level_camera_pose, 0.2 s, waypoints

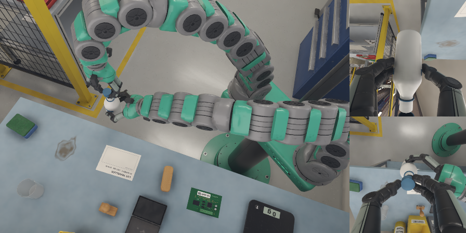R -188 706 432, 0 100 0, 98 0 -21, 21, tips 0 -21 146, 12 17 146, -12 18 146. L -181 807 430, -75 58 32, -39 0 -92, 51, tips 0 35 145, 12 -33 146, -12 -33 146. Camera 943, 5 90 44, 100 -6 0
R453677358500600500598500479021t500500500i500500500m500500500 L455702357425558532461500408051t500500500i500500500m500500500

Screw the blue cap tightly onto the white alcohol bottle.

R454677358500600499598500479006t500510497i500493498m500492497 L455702357425558532461500408036t500481496i500515497m500515497
